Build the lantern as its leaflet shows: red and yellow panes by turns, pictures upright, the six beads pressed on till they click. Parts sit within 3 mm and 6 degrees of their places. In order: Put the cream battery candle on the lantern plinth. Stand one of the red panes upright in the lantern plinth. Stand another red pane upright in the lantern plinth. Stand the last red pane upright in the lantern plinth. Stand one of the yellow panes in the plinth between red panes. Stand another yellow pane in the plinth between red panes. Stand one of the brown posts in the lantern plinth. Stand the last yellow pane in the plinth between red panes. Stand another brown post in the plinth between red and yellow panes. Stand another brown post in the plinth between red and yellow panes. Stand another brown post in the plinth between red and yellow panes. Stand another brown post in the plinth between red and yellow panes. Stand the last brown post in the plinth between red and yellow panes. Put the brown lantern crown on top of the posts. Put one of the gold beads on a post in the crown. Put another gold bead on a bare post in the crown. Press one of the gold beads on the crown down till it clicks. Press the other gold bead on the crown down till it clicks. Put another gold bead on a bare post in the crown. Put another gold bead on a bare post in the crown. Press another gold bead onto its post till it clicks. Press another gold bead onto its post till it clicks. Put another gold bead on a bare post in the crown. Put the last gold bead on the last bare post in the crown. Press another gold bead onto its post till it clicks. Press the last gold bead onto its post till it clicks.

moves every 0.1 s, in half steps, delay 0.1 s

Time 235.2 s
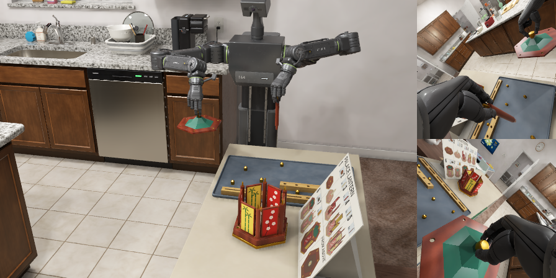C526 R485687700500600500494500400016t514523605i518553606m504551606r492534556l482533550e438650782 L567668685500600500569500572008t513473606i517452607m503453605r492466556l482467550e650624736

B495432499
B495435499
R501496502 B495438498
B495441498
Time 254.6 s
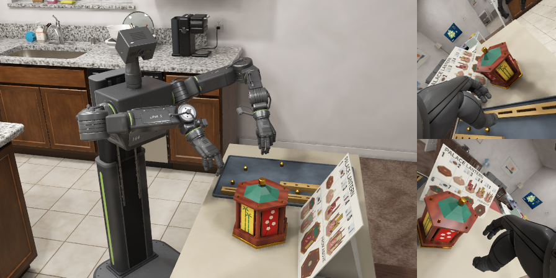C526 R503688572508599493569489429045t513511604i519567605m505568605r492534556l482533550e411642566 L551699631500600500476500597030t513482605i520439606m505439605r492466556l482467550e538649728

Re501520506 L497500500e498522496
Le499514494
hold
hold
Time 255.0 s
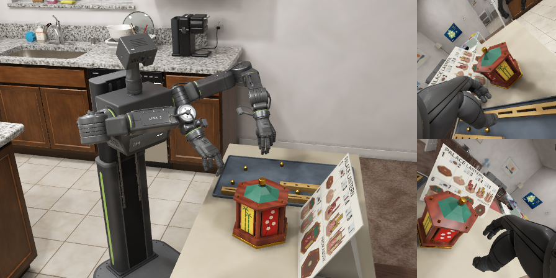C526 R503688572508599493569489429045t513511604i519567605m505568605r492534556l482533550e410646567 L551699631500600500476500597030t513482605i520439606m505439605r492466556l482467550e538653728

hold
B500500502
B501499509
B502498522
B503497536
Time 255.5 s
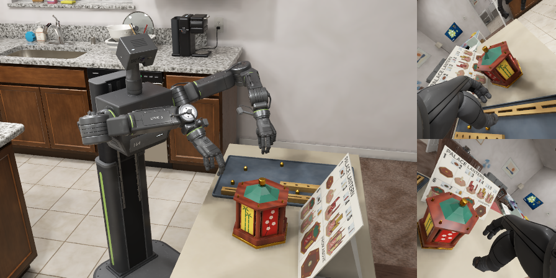C526 R505688573508599493571489430045t513511604i519567605m505568605r492534556l482533550e411646567 L552699633500600500474500597030t513482605i520439606m505439605r492466556l482467550e537653729

B503496549
B504495560
B505495568
B506494573
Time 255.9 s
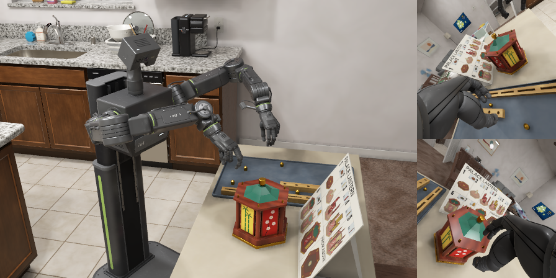C526 R521688585509599494581489442045t513511604i519567605m505568605r492534556l482533550e427646565 L558699652500600500460500591030t513482605i520439606m505439605r492466556l482467550e530653743

B506494575
B506494575
B505495571
B505495565
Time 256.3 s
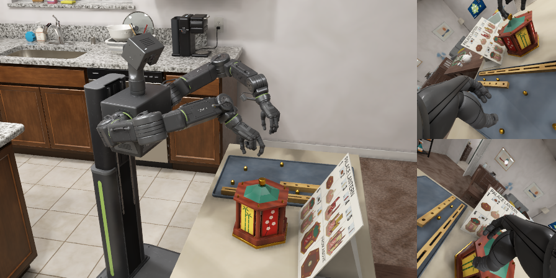C526 R542688610510599496592490463045t513511604i519567605m505568605r492534556l482533550e459646568 L562699684500600500439500579030t513482605i520439606m505439605r492466556l482467550e511653767

B504495557
B503496546
B502498533
B502499518
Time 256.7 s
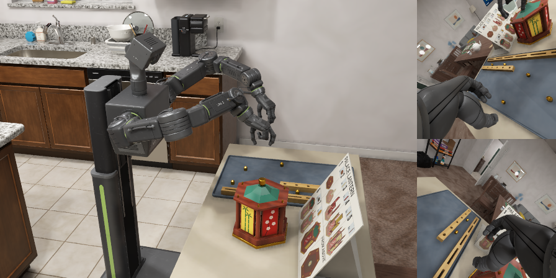C526 R551688625510599498596489476045t513511604i519567605m505568605r492534556l482533550e473646573 L561699701500600500429500570030t513482605i520439606m505439605r492466556l482467550e500653776

hold
hold
hold
hold
